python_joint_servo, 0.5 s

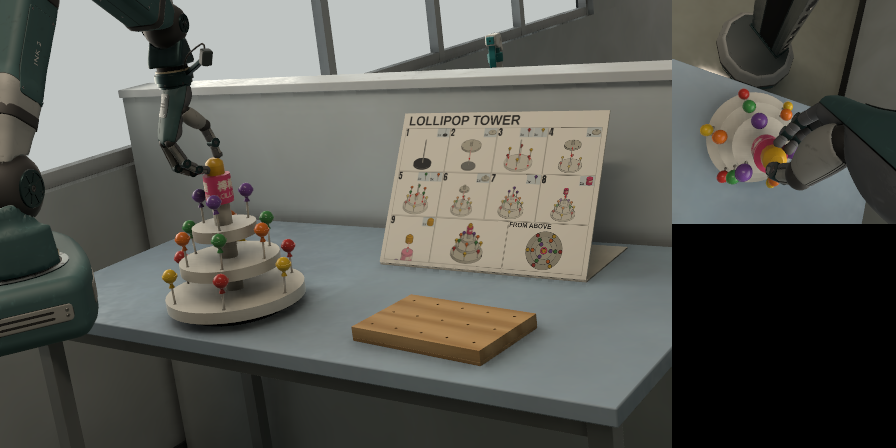R joints -49 24 95 60 -138, 421 369 277, 60 8 -80, -79 -10 -60, 21, tips 14 32 124, 22 66 125, 4 69 124. Torso joints 657. Base. Camera 30 -1349 598, 32 91 -26, 92 -36 -13
arm.servo_j([-0.861, 0.423, 1.666, 1.053, -2.409])
arm.gripper.move(0.021)
arm.move_thumb(0.014, 0.032, 0.124)
arm.move_index(0.022, 0.066, 0.125)
arm.move_middle(0.004, 0.069, 0.124)
torso.move(0.657)
base.move(0.000, 0.000, 0.000)

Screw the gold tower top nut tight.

arm.servo_j([-0.860, 0.548, 1.475, 1.119, -1.327])
arm.gripper.move(0.006)
arm.move_thumb(0.016, 0.037, 0.123)
arm.move_index(0.021, 0.065, 0.124)
